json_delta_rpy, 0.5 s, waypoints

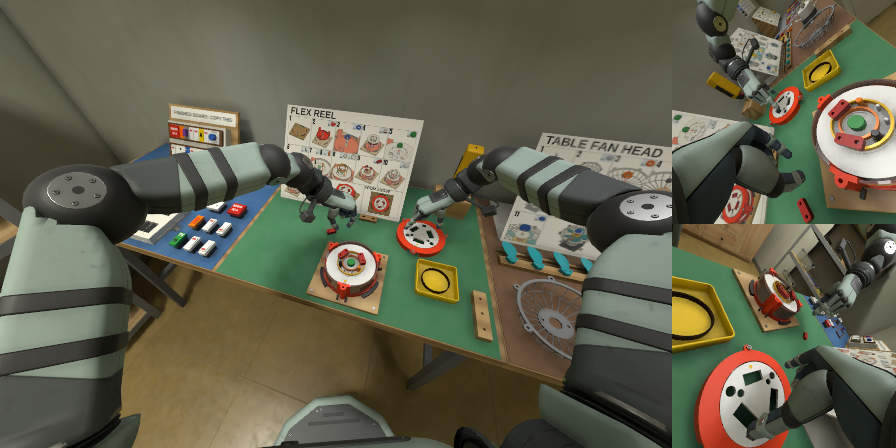R 555 -277 54, 0 1 -100, 2 100 1, 55, tips 13 -7 104, 12 86 105, 5 37 62, -8 34 55. L 536 -46 93, 0 -1 -100, -21 98 -1, 11, tips 13 -23 104, 13 -56 106, 5 -36 59, -8 -34 54. Base. Camera 136 -6 520, 69 -4 -72, -6 -100 0

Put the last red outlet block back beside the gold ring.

{"right": {"position": {"x": -0.4, "y": -0.3, "z": 0.3}, "index": {"index_x": 0.1, "index_y": -0.8, "index_z": 0.1}, "middle": {"middle_x": 0.0, "middle_y": 0.3, "middle_z": 0.0}, "ring": {"ring_x": 0.0, "ring_y": 0.0, "ring_z": 0.1}}, "left": {"position": {"x": 58.8, "y": 28.0, "z": -42.6}, "rotation": {"roll": 0.5, "pitch": -0.3, "yaw": 1.7}, "grip": 0.24, "thumb": {"thumb_x": -0.5, "thumb_y": 6.7, "thumb_z": 0.0}, "index": {"index_x": -0.6, "index_y": -6.6, "index_z": -0.8}, "middle": {"middle_x": 0.0, "middle_y": -0.3, "middle_z": 3.8}, "ring": {"ring_x": 0.0, "ring_y": 0.2, "ring_z": 1.7}}, "base": {"forward": 0.0, "left": 0.1, "turn_left": 0.0}}
